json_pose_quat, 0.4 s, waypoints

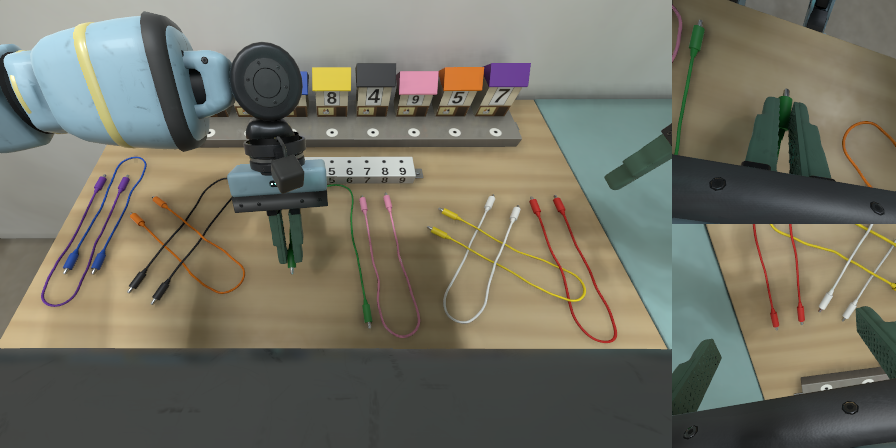R 428 -391 185, 8 1 -100, -7 100 1, 110. L 372 63 87, -56 -5 -82, -9 100 0, 10. Base. Head 0 60. Camera 212 0 445, 50 0 -87, 0 -100 0
{"right": {"position": [0.428, -0.391, 0.185], "rotation": [0.038, -0.037, 0.999, 0.005], "gripper": 0.110}, "left": {"position": [0.372, 0.063, 0.087], "rotation": [0.296, 0.044, -0.954, 0.012], "gripper": 0.010}, "base": [0.000, 0.000, 0.000], "head": [0.001, 1.052]}

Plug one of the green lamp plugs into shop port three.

{"left": {"position": [0.481, 0.174, 0.111], "rotation": [0.054, 0.029, -0.998, 0.003], "gripper": 0.000}, "head": [-0.002, 1.051]}
